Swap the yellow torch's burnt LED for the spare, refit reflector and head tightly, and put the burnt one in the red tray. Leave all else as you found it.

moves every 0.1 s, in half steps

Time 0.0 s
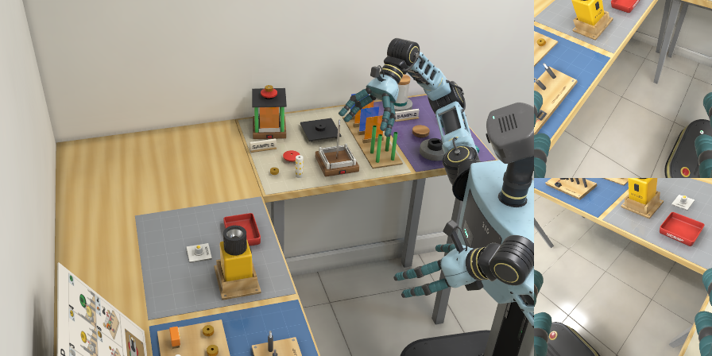C537 R568753648451562438425507566112t519434631i519566631m481566631r481434631e638775711 L582750505447565554574505567112t519566631i519434631m481434631r481566631e655775460

R502500501 L502500501
R502496501 L502496501
R502488501e500488500 L502488501e500488500
R502474501e500476500 L502474501e500476500
R503460499e502462501 L504460501e500462500
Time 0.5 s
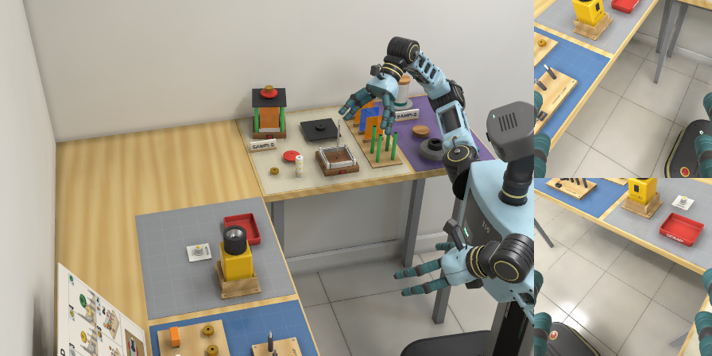C537 R568751648451562438425507566112t519434631i519566631m481566631r481434631e638773711 L582748505447565554574505567112t519566631i519434631m481434631r481566631e655773460

R504448499e496454501 L504448501e498452499
R502438501e490446499 L502438501e496444501
R502438501e489446501 L502438501e496442501
R502442501e496446501 L502442501e497446501
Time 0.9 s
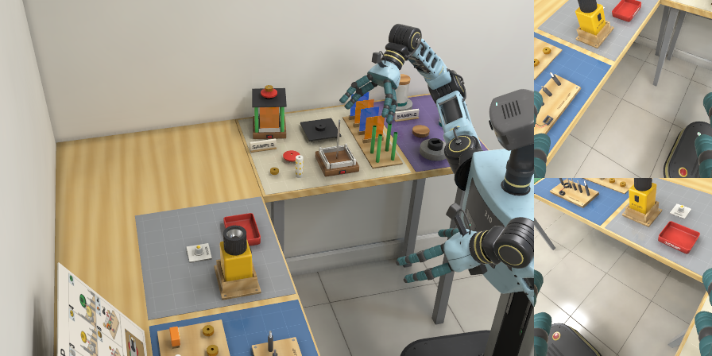C537 R568742648451562438425507566112t519434631i519566631m481566631r481434631e637764711 L582738505447565554574505567112t519566631i519434631m481434631r481566631e654764460

R503446499e500448500 L503446499e500448500
R502448501e500448500 L503448499e500450500
R502446501e498450499 L503448499e500448500
R502448501e498452499 L502450501e500450500
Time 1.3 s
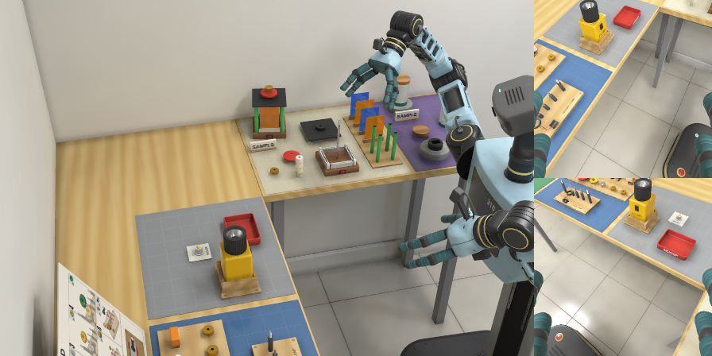C537 R568732648451562438425507566112t519434631i519566631m481566631r481434631e636755711 L582729505447565554574505567112t519566631i519434631m481434631r481566631e654755460

R502452501e500454500 L504452501e500454500
R503454499e502454501 L504454501e500456500
R503456499e502454501 L504456501e503456499
R504450499e500452500 L502450501e502450501
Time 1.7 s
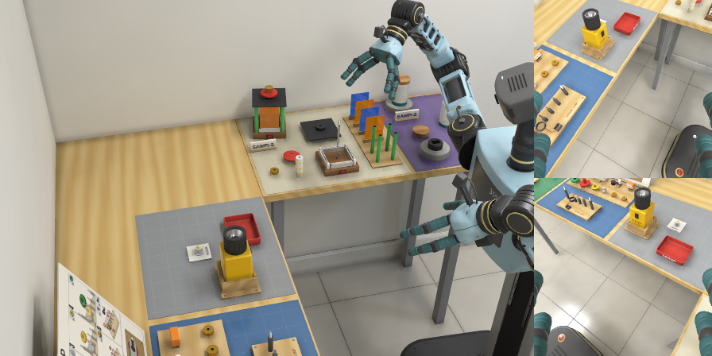C537 R568724648451562438425507566112t519434631i519566631m481566631r481434631e636747711 L582721505447565554574505567112t519566631i519434631m481434631r481566631e654747460

R504450501e500454500 L503452499e500452500
R502452501e500454500 L503452499e500454500
R502454501e502454501 L502456501e501456498
R502450501e502450501 L502450501e500450500
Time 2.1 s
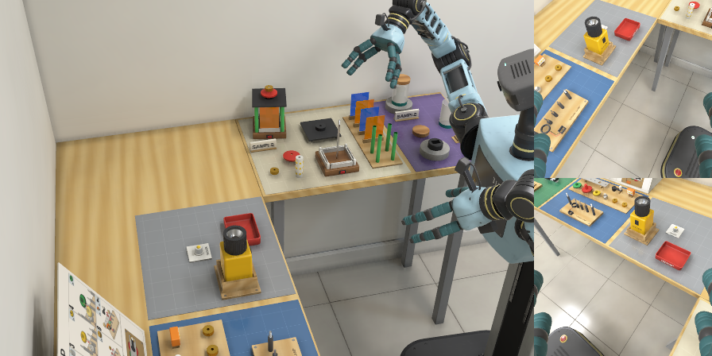C537 R568716648451562438425507566112t519434631i519566631m481566631r481434631e636739711 L582713505447565554574505567112t519566631i519434631m481434631r481566631e654739460

R502448501e502450501 L504448501e500448500
R502452501e502450501 L504450501e503450499
R502460501e513452500 L504460501e509454499
R504472499e513464500 L502472501e509468499
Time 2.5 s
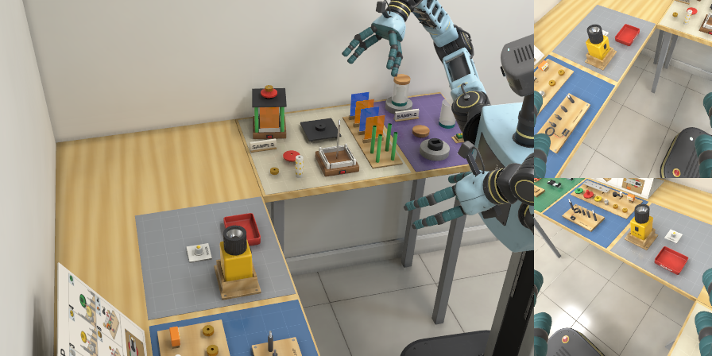C537 R568707648451562438425507566112t519434631i519566631m481566631r481434631e637730711 L582704505447565554574505567112t519566631i519434631m481434631r481566631e654730460

Re508480501
hold
R502498501
hold
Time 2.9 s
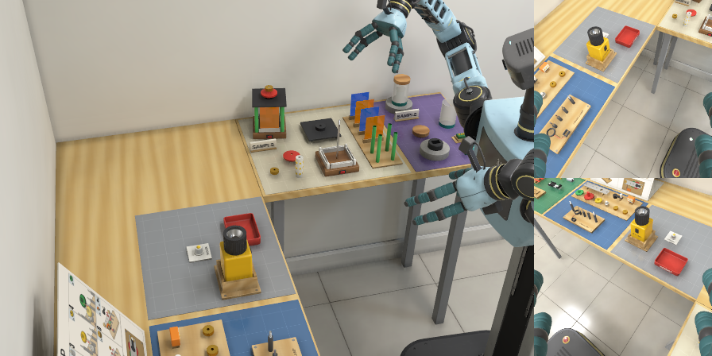C537 R568706648451562438425507566112t519434631i519566631m481566631r481434631e638727711 L582703505447565554574505567112t519566631i519434631m481434631r481566631e656727460

hold
hold
B501500500
B507503497
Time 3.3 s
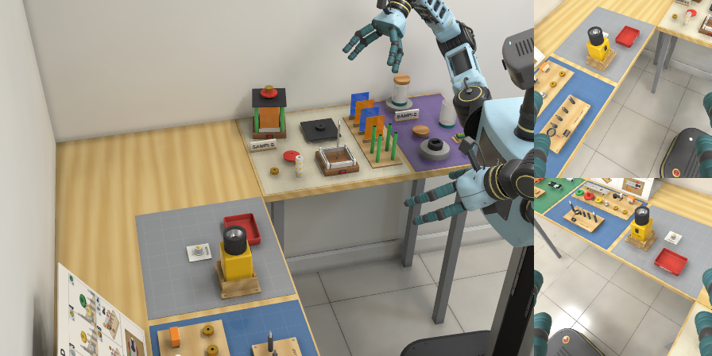C537 R568706648451562438425507566112t519434631i519566631m481566631r481434631e638727711 L582703505447565554574505567112t519566631i519434631m481434631r481566631e655727460

B518508491
B530513485
B541518480
B550521476
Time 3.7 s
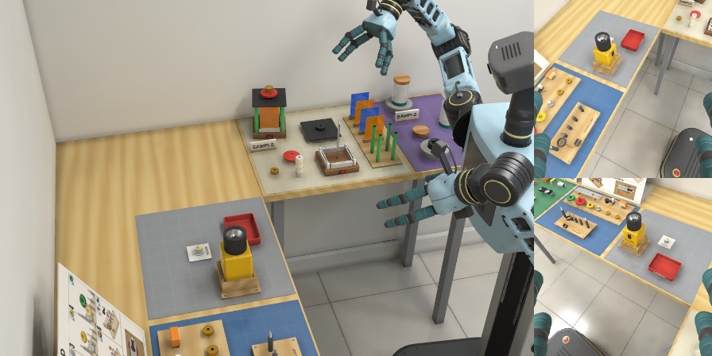C537 R559706644448562441428507569112t519434631i519566631m481566631r481434631e632727705 L566702501449565557577505563112t519566631i519434631m481434631r481566631e640727453

B556524473
B559525471
L502498501 B560525470
B558524471
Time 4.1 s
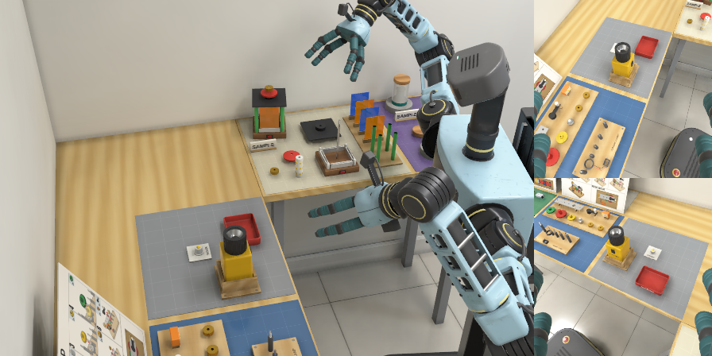C537 R540706639444562445434507575112t519434631i519566631m481566631r481434631e620727694 L535703495454565561582505556112t519566631i519434631m481434631r481566631e606727442

B553522474
B545519478
B536515483
B524511488
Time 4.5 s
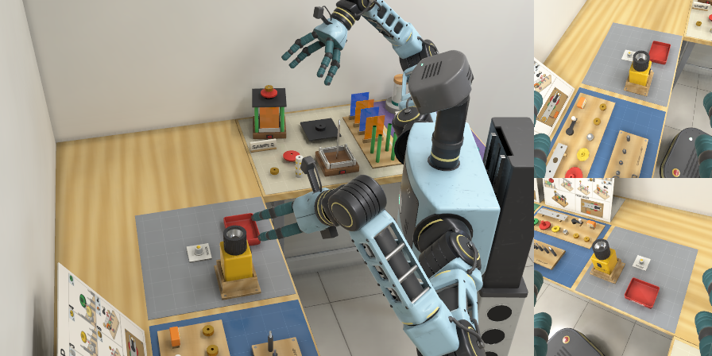C537 R527706636441562449439507579112t519434631i519566631m481566631r481434631e609727685 L514703493458565564585504552112t519566631i519434631m481434631r481566631e579727435

B512506494
hold
hold
hold
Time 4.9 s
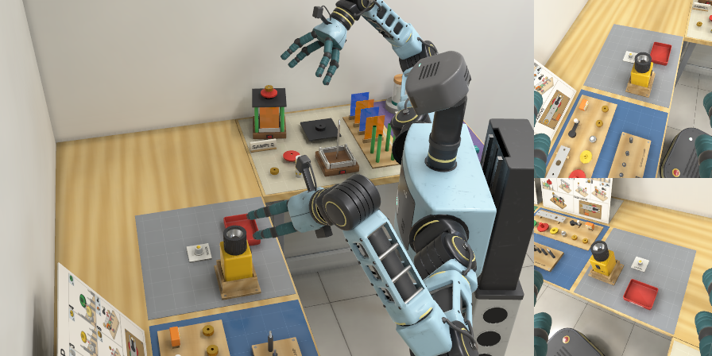C537 R527705636440562449440507579112t519434631i519566631m481566631r481434631e607727684 L512702493458565564586505551112t519566631i519434631m481434631r481566631e575727434

hold
hold
hold
hold
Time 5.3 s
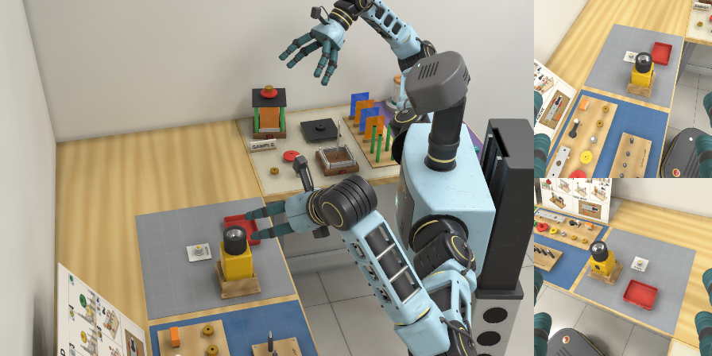C537 R525706636440562449440507579112t519434631i519566631m481566631r481434631e607727684 L511703493459565564586505551112t519566631i519434631m481434631r481566631e574727434

hold
hold
hold
L496510513t500498500i500503500m500503500r500497500
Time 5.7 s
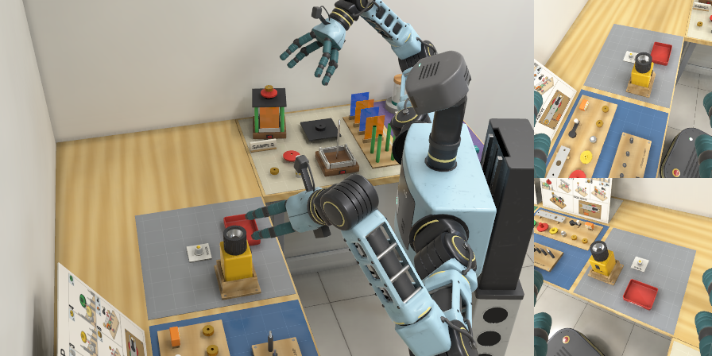C537 R526706636440562449440507579112t519434631i519566631m481566631r481434631e607727684 L511703493458565564586505551112t519566631i519434631m481434631r481566631e574727434

L490520532497502501500t500488500i500512500m500512500r500488500
L479538558493504502500t500488500i500512500m500512500r500488500
L471552583489508503500t500489500i500511500m500511500r500489500
L464564600480514504500t500489500i500511500m500511500r500489500
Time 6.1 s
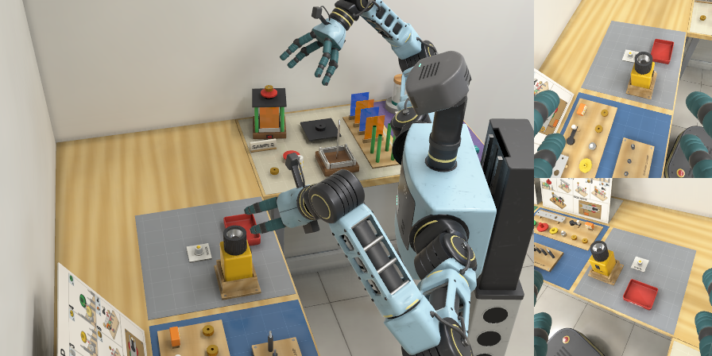C537 R526706636440562449440507579112t519434631i519566631m481566631r481434631e607727684 L507710504460568562587508548089t519552631i519447631m481447631r481553631e572727435

L459570609473520506500t500496501i500506501m500506501r500494501
L458574611468526509500t500485500i500524500m500524500r500476500
L458574611463532509500t500499500i500501500m500501500r500499500e419464550
L461574609460536508500t500486499i500520498m500520498r500480498e415460561
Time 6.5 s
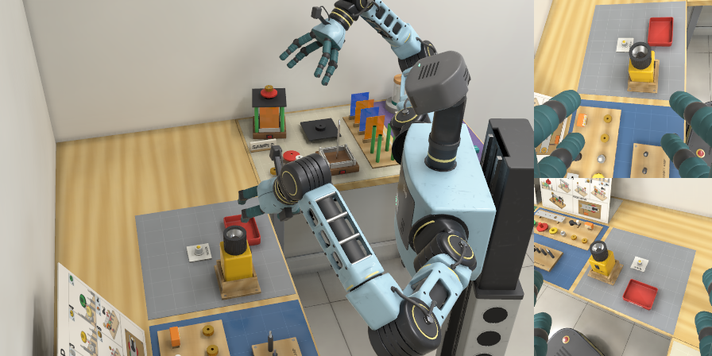C537 R526706636440562449440507579112t519434631i519566631m481566631r481434631e607727684 L499723523466578553593520530066t519542632i519460632m481460632r481540632e559722441

L462574607458538508500t500504499i500493499m500493499r500507499
L463574604456542507500
L462576601456546505500
L462576599457548503500
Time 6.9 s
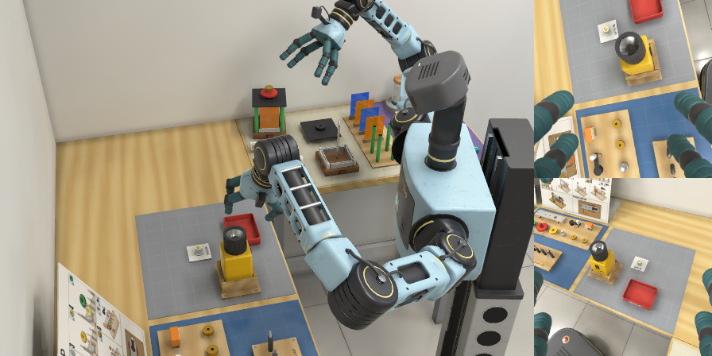C537 R526706636440562449440507579112t519434631i519566631m481566631r481434631e607727684 L492736541476589538597526499073t519545631i519456631m481456631r481544631e543716456

L463580597456550501500
L463580595457554497500
L465584592458556495500
L466588588461556492500
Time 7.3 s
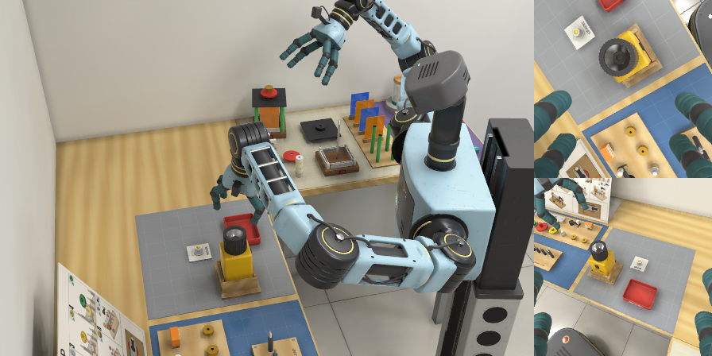C537 R526706636440562449440507580112t519434631i519566631m481566631r481434631e607727684 L486751557489598519591518462074t519545631i519455631m481455631r481545631e530715478

L470592583465554491500
L475600572470548490500
L479600558475542492500
L488588538483528495500
